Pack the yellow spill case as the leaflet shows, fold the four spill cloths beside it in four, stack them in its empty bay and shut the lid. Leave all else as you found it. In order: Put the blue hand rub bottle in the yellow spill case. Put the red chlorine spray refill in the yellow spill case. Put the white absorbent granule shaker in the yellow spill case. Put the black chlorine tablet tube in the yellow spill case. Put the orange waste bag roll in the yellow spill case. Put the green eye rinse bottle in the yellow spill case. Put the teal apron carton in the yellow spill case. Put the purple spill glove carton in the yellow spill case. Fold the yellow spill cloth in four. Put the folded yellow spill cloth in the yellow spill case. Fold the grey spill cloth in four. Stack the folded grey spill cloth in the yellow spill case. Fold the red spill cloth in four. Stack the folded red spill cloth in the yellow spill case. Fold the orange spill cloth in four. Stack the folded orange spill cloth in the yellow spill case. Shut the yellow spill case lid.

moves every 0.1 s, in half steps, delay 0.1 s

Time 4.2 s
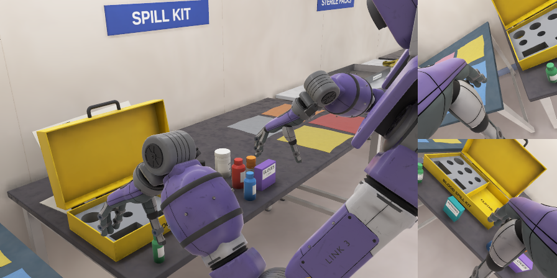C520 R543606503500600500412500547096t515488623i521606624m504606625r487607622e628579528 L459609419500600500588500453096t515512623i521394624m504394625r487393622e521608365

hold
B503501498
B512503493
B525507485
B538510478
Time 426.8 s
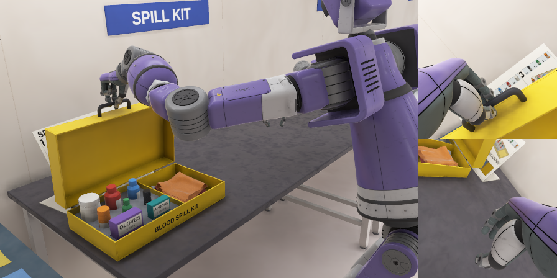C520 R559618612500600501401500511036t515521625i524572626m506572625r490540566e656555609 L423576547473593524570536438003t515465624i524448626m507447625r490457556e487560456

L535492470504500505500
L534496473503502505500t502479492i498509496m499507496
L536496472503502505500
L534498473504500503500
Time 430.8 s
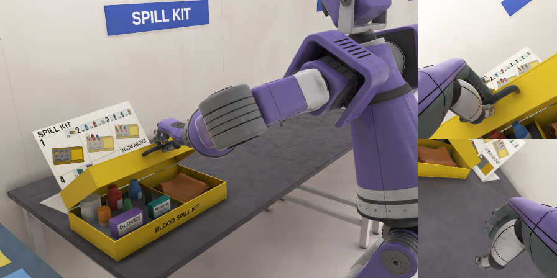C520 R558618612500600501401500511036t515521625i524572626m506572625r490540566e656555609 L464600512453577543558564449000t514461623i524447625m505448624r490457556e508548410

hold
L504504494
L506510493499498503500
L508516489t504484494i497513495
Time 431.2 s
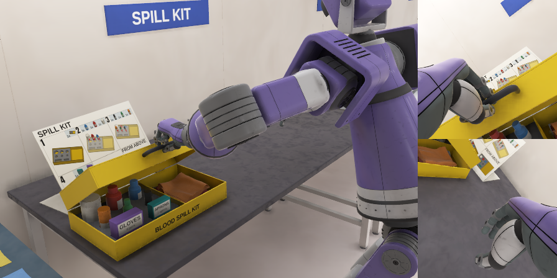C520 R559618612500600501401500511036t515521625i524572626m506572625r490540566e656555609 L464600512453577543557564449000t514461623i524448625m505448624r490457556e508548410

L512520488501500502500
L515524484502500504500
L518528483502500504500
L518530483502498504500
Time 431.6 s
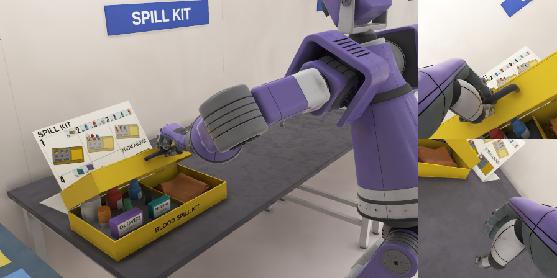C520 R559618612500600501401500511036t515521625i524572626m506572625r490540566e656555609 L466604510451575544556566450000t514460623i524448626m505449624r490457556e508549410

L518532483502498504500
L518534483503500505500
L518536483504500505500
L518536483504500503500
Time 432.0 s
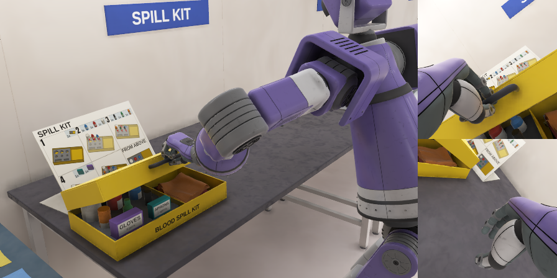C520 R559618612500600501401500511036t515521625i524572626m506572625r490540566e656555609 L469609507448572546554569452000t515460623i524448626m505449624r490457556e508551410

L516536483502500504500
L517536485502500504500
L516538483502498504500
L515538484502498504500
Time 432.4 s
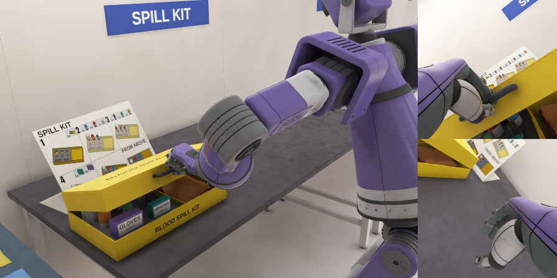C520 R559618612500600501401500511036t515521625i524572626m506572625r490540566e656555609 L471616505446569548552572454000t515460623i524448626m505449623r490457556e508555410

L516538486503500505500
L516538486503500505500
L514540487502500504500i496514494m500504499
L512536488502500504500
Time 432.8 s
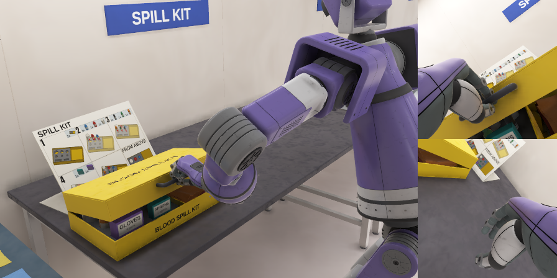C520 R559618612500600501401500511036t515521625i524572626m506572625r490540566e656555609 L473623503444566550550575457000t515460623i524448626m505449623r490457556e508561411

L513534490
L511528490499500503500
L510524493499500503500
hold
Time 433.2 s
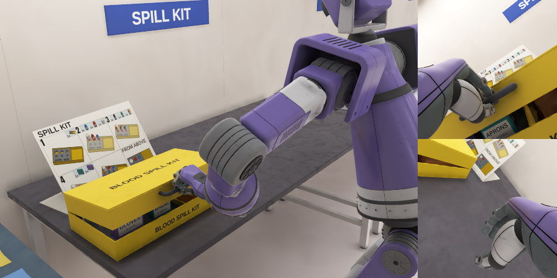C520 R559618612500600501401500511036t515521625i524572626m506572625r490540566e656555609 L474629501443564551548577458000t515460623i526449625m506450624r490457556e508566412

hold
hold
L506508495498500501500
L506512495
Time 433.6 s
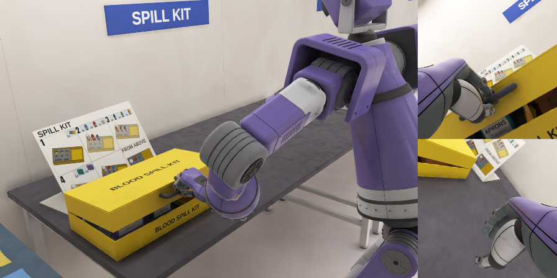C520 R559618612500600501401500511036t515521625i524572626m506572625r490540566e656555609 L475630501442563551548577458000t515460623i526449625m506451624r490457556e508567413

L506516495
L506516495498500501500e498512510
L506516495499500503500e498514510
L506516495e500514509
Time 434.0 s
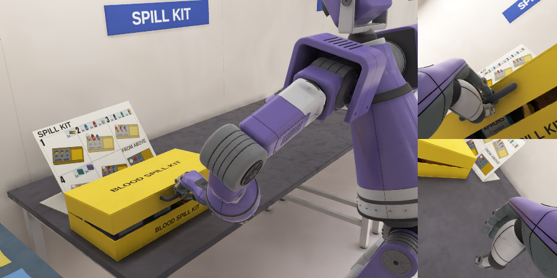C520 R559618612500600501401500511036t515521625i524572626m506572625r490540566e656555609 L475632501442563552547578459000t515460623i526450625m506451624r490457556e508568413

L506516495
L506514495498500501500
L506516495
L506514495499500503500
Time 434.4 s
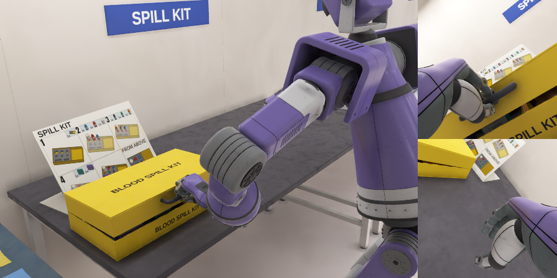C520 R559618612500600501401500511036t515521625i524572626m506572625r490540566e656555609 L475634500441562552546579459000t515460623i526450625m506451624r490457556e508570414

L506514495
L506514495t503484494i493514494m500501499
L506514495
L505514496498500501500t503486494m500506496
